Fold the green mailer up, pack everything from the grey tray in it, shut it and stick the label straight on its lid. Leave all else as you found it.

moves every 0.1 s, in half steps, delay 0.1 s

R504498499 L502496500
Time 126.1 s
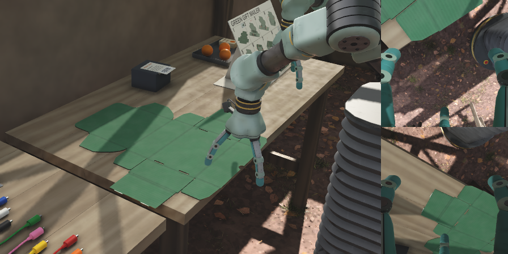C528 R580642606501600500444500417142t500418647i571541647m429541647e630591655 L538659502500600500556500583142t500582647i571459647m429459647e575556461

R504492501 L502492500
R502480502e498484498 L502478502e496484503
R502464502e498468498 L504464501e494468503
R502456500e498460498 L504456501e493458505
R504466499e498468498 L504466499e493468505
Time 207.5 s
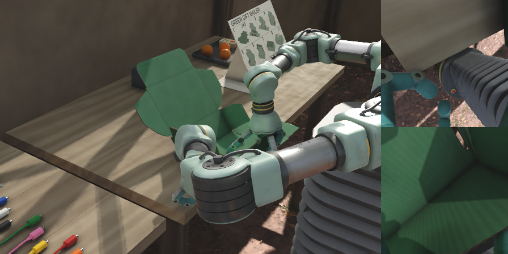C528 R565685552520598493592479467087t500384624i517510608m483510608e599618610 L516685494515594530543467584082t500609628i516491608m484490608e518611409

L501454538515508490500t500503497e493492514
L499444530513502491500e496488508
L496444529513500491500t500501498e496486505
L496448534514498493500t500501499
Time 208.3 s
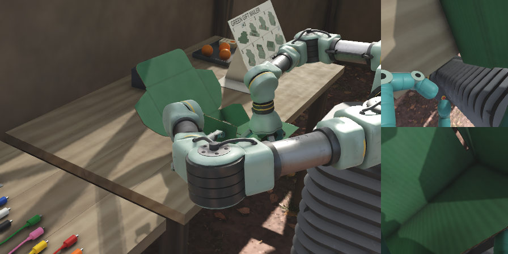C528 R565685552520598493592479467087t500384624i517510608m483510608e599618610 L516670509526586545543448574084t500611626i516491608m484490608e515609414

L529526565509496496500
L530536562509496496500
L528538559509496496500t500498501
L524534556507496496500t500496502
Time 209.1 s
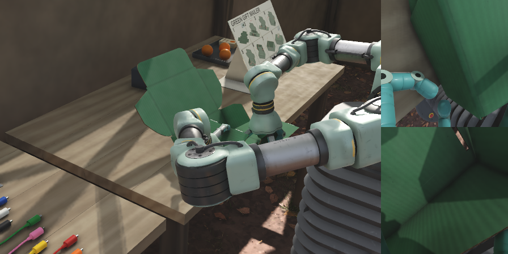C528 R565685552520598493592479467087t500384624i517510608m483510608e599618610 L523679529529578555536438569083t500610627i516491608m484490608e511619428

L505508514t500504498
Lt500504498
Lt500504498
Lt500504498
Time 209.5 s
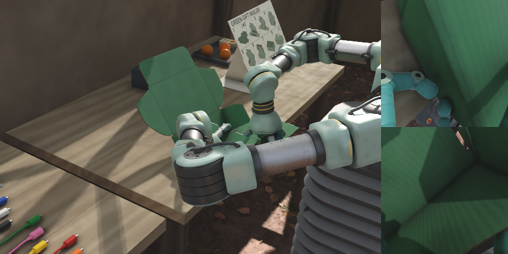C528 R565685553520598493592479467087t500384624i517510608m483510608e599618610 L524681534529577557535436569084t500612626i516491608m484490608e511621431

Lt500502499
Lt500498502
Lt500497502
Lt500497502
L501496497502500499500t500496502
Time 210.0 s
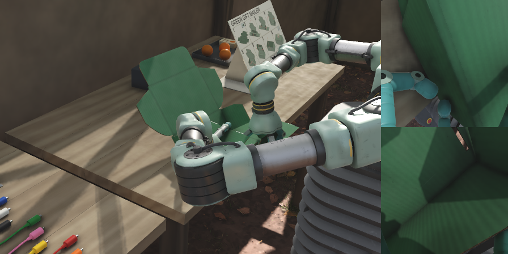C528 R565685553520598493592479467087t500384624i517510608m483510608e599618610 L524681534529577557535437569087t500615624i516491608m484490608e511621431

L497494492507500496500t500496502
L495490486512500492500t500496502
L494488485516500492500t500497501
R505502497497500492500 L495488486519500489500
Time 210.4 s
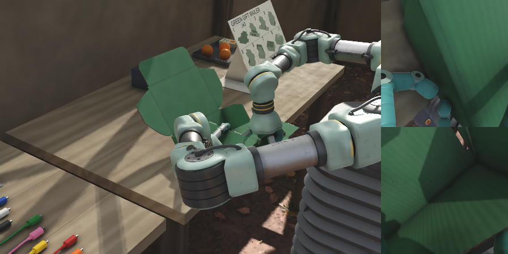C528 R565685553520598493592479467087t500384624i517510608m483510608e599618610 L524680533530575559534434567083t500611626i516491608m484490608e512622429

R501494494499502496500 L496490491524500489500t500501500
R502478492499502498500 L498492494527500486500t500504498
R508462487500502500500t500502500 L499492496527500486500t500504498
R514442485 L501492497524500489500t500504498
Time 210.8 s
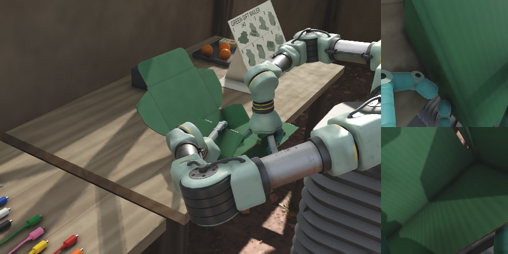C528 R565684552520598493592479466084t500388627i517510608m483510608e598617610 L523678531535564568529423557084t500611626i516491608m484490608e515626423

R517420486t500500498
R518402490500500500500 Lt500501500
R519390497500498500500 Lt500496503
R528402520501490504500 Lt500495504
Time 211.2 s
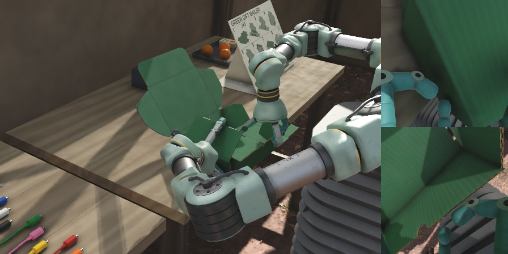C528 R567672550519598493592480466083t500389627i517510608m483510608e598610610 L523677531538554575524416549087t500616624i516491608m484490608e517630420

R539430554501478512500
R550462585501468516500 Lt500495503
R553486604501462519500
R552498609501460519500 Lt500496502
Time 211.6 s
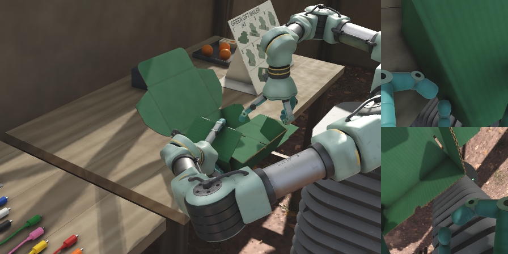C528 R572658557514599495596485476083t500390627i517510608m483510608e606599617 L523677531538554575524416548084t500612626i516491608m484490608e517630420

R548504610502460521500 L503498501t500496502
R545504610502460521500 Lt500497502
R542506612502462521500 Lt500499501
R535510616501462523500 Lt500501501
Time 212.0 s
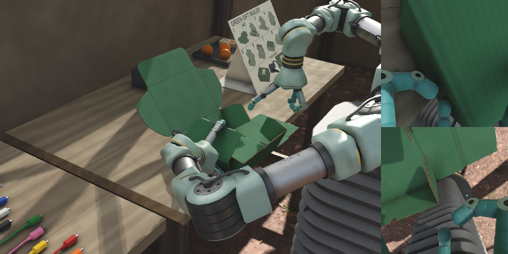C528 R580659576503600497600497499083t500390627i517510608m483510608e628597628 L523677531538554575525416549082t500608628i516491608m484490608e517630420

R527514619500464524500 Lt500502500
R516520624500466524500 Lt500502500
R505528625498470526500 Lt500502499
R494536623496474527500
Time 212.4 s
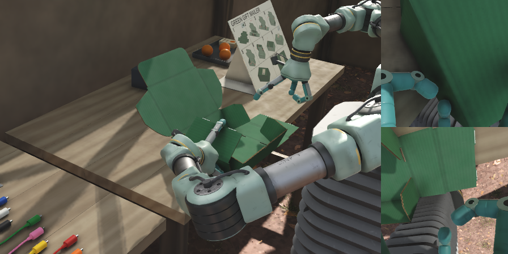C528 R584661597489599496597511521083t500390627i517510608m483510608e653599633 L523677531538555575525416549084t500612627i516491608m484490608e517630420

R484540622494478526500
R473542617494482526500 Lt500498500
R461544613494482526500
R447544604491482526500 Lt500497501
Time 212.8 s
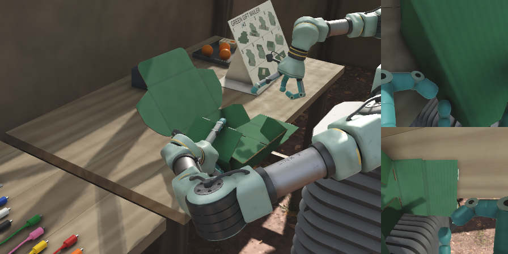C528 R581668618475596489590527534083t500390627i517510608m483510608e666604633 L523677531538555575525416549085t500613626i516491608m484490608e517630420

R431544595491480526500 Lt500497501
R415542582491480523500 Lt500499501
R403540571490478521500 Lt500501500
R395536552491480518500 Lt500504498
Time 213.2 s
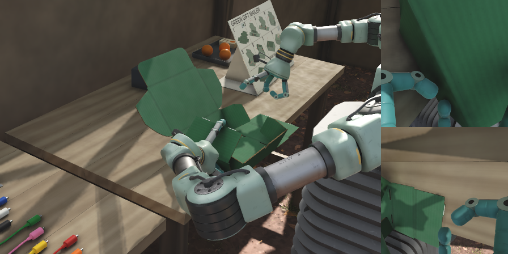C528 R570676635463591479581542541083t500390627i517510608m483510608e660610633 L523677531538555575525416549083t500609627i516491608m484490608e517630420

R391530528492482517500 Lt500504498
R399520493495486513500 Lt500504498
R415504453 Lt500502499
R442488428497494507500 Lt500498501
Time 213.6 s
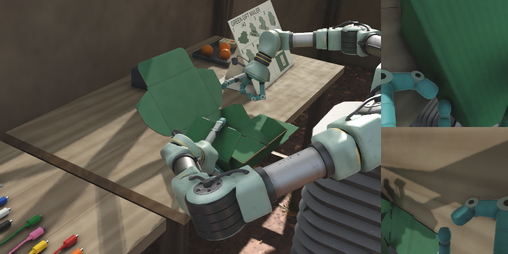C528 R551682641457585469571552547083t500390627i517510608m483510608e639618630 L523677531538555575525416549086t500615624i516491608m484490608e517630420

R469468419496494505500 Lt500496502
R487458427490488507500 Lt500496503
R493456440481478508500t500498499 Lt500495503
R495458446477472508500 Lt500494503
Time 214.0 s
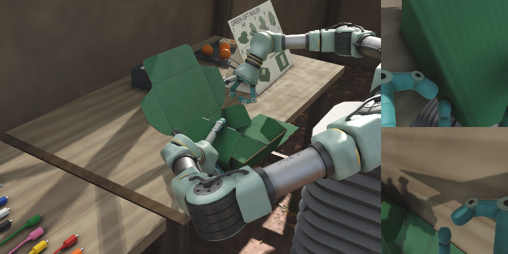C528 R543679629456583465567556549083t500390627i517510608m483510608e636618630 L523677531538555575525416549084t500612626i516491608m484490608e517630420

R497458449480468509500
R504456449487468509500 Lt500497502
R511454449496470508500t500501501 Lt500500501
R520458450502472506500 Lt500501501
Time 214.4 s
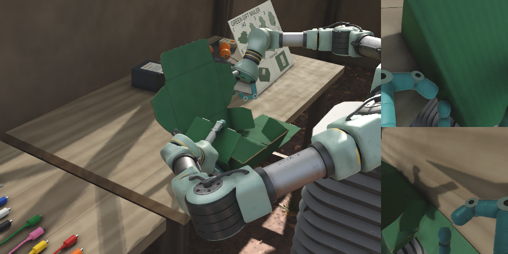C528 R542672619460576448555565552084t500388626i517510608m483510608e633617629 L523677531538555575525416549082t500608627i516491608m484490608e517630420

R523464455506476506500t500502502
R524472457508480504500 Lt500501501
R525478459508482504500t500501500 Lt500502500
R523484465508488504500t500499499 Lt500502499
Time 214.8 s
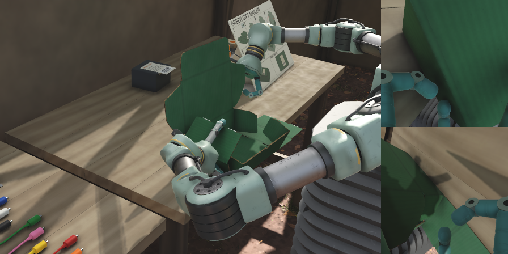C528 R545665611465575444544566561083t500390628i517510608m483510608e635614630 L523677531538555575525416549084t500611627i516491608m484490608e517630420

R515490480504492502500
Lt500499500
Rt500499499
L502498499500500500500t500497501
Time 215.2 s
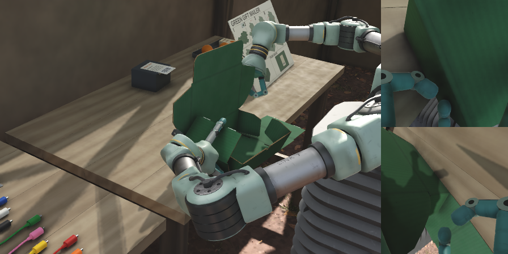C528 R548664607467577445539564566083t500389627i517510608m483510608e638613631 L523677531538554575525416549085t500614625i516491608m484490608e517630420

Lt500496501
Lt500496502
hold
Lt500501500
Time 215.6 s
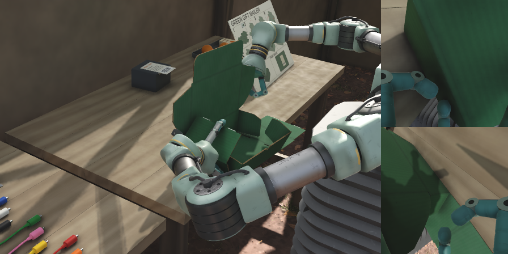C528 R548664607468577444539564566084t500389626i517510608m483510608e638613631 L523677531538554575525416548083t500610627i516491608m484490608e517630420

Lt500503499
R503496498 Lt500504498
Lt500504498
hold
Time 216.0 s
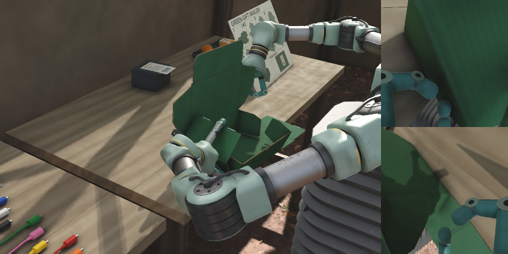C528 R548664607468577444539564566084t500389626i517510608m483510608e638613631 L523677531538554575525416549085t500614625i516491608m484490608e517630420

Lt500499501
Lt500496503
hold
Rt500499499 L500498500498500501500t500495503
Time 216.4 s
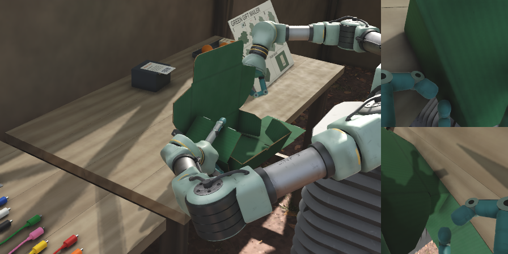C528 R548664607468577444539564566084t500389626i517510608m483510608e638613631 L523677531538554575525416548086t500614625i516491608m484490608e517630420

L498502501488506508500t500495503
L496506501476510514500t500494503
L492508503466514521500t500495503
Rt500499500 L491510504463512520500t500497502
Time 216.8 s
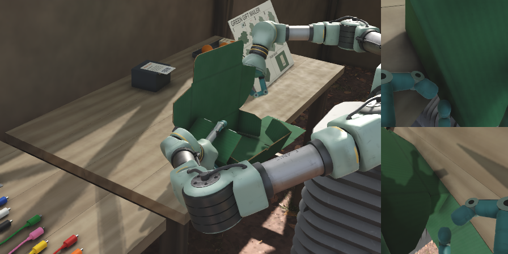C528 R548663607468577444539564566084t500388626i517510608m483510608e638613631 L522678531538562568531422554082t500609627i516491608m484490608e516628422

L497510509474508515500t500501501
Rt500500501 L507512514
Rt500501500 L514510517493502504500t500501501e491494533
Rt500501500 L515506519t500501501
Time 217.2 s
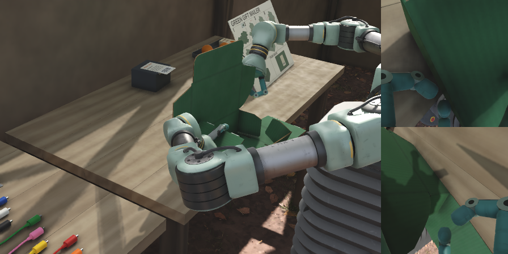C528 R548664607468576444539564566085t500387626i517510608m483510608e638613631 L522681532536574557539433562084t500612626i516491608m484490608e512623430

Rt500502500 L513502520495500503500t500499502
Rt500502501 L513500520495500503500t500497503
L511498517t500495503
R507498503501502502500t500499500 Lt500497502
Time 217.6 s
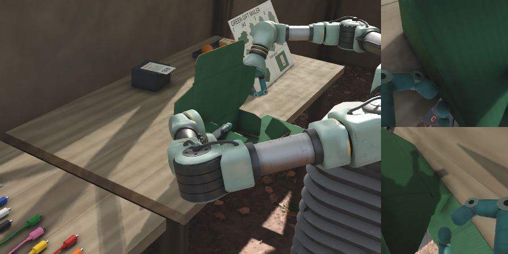C528 R548663607468576444539564566083t500390627i517510608m483510608e638613631 L524681536535576555541435564085t500613626i516491608m484489607e511622434

R528496524501506502500t500498499 Lt500497502
R556496551500512500500t500497498 Lt500495502
R578494575500510500500t500497498 Lt500495503
R585496587500508500500t500499500
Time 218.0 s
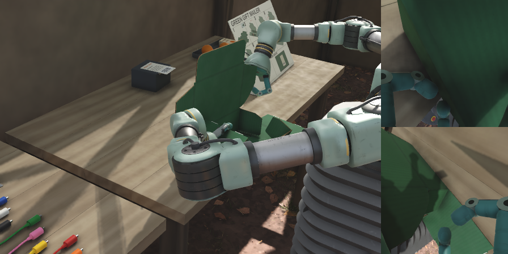C528 R554663613465576446542564564085t500388626i517510608m483510608e643613632 L524681536534576555541435564083t500611626i516491608m484489608e510622435

R590496586502504499500t500501501
R593496573505504497500
R599494532512510489500t500502501
R601494485520516484500t500503501e600470498
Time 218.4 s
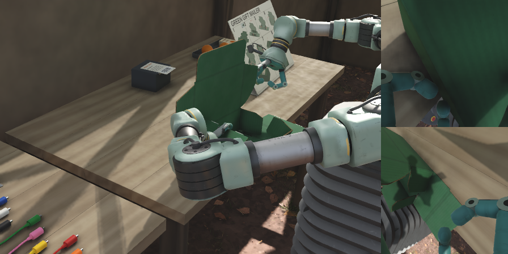C528 R569663627464578448545563563084t500388626i517510608m483510608e655612633 L524681537535576555541435564083t500610627i516491608m484489608e510622435

R597496439525520480500
R584498414524520482500t500501500
R561506398519516485500t500498499
R537512390510512490500
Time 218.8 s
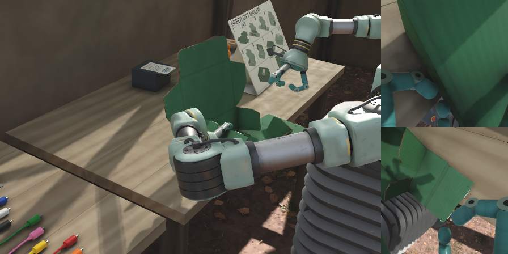C528 R586663619468588464558548565083t500390627i517510608m483510608e673607632 L524681537534576555541435564083t500610627i516491608m484489608e510622435

R516520385504508495500
R507526382
R505538383497504502500
R507552389493502504500
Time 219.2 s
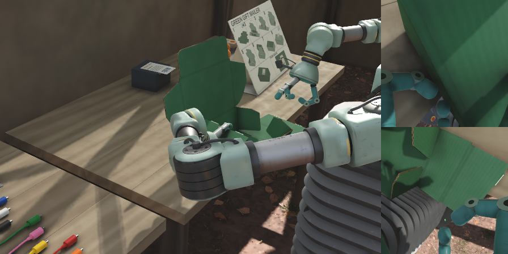C528 R589668599469590469563544564084t500388626i517510608m483510608e677608631 L524681537535576555541435564083t500610627i516491608m484489608e510622435

R507562411491502508500
R504566435491500508500
R496558466
R488546489
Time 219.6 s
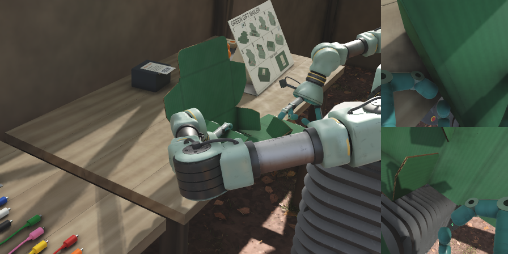C528 R590679584465587465562549561084t500388626i517510608m483510608e675613631 L524681536535576555541435564083t500610627i516491608m484489608e510622435

R477530506
R472520512e469506504
R468514514
R467512515
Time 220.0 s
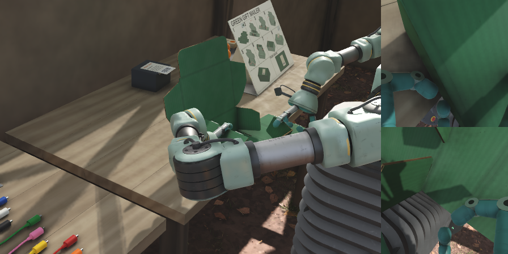C528 R586685585465587464561550561084t500388626i517510608m483510608e671617631 L524681536534576555541435564083t500610627i516491608m484489608e510622435

R464512515
R466512514
R477510508t500501501 L501506497496498501500
L499514496494498502500
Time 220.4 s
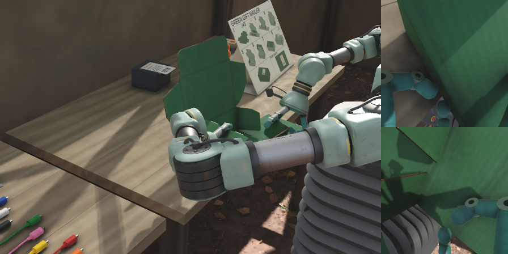C528 R580687588465586464561550561084t500388626i517510608m483510608e666618632 L524681536534576555541435564083t500610627i516491608m484489608e510622435

L499520496493500504500
Rt500501502 L498524494493500504500t500503499
Rt500502502 L497526492492500506500
L496526491491498504500
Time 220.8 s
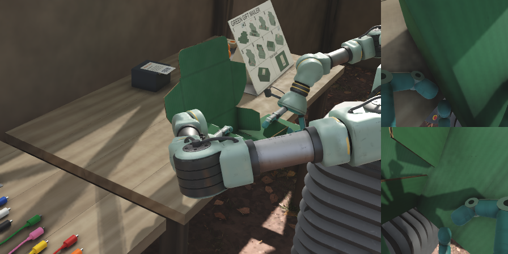C528 R579687588464586464561550561084t500388626i517510608m483510608e664619632 L524684536533579552543438566085t500612626i516491608m484490608e510622437

Rt500503502 L495526489489498505500t500500501
Rt500503502 L495524489491498504500t500497503
L496520491493500504500t500494505
L496516491t500492506
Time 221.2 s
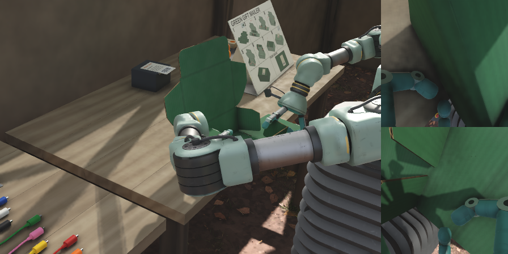C528 R579687588464586464561551561083t500390627i517510608m483510608e664619632 L524687536531581549544442569087t500616623i516491608m484490608e510622438

Lt500491507
Lt500491507
Rt500500501 Lt500490507
Lt500490507
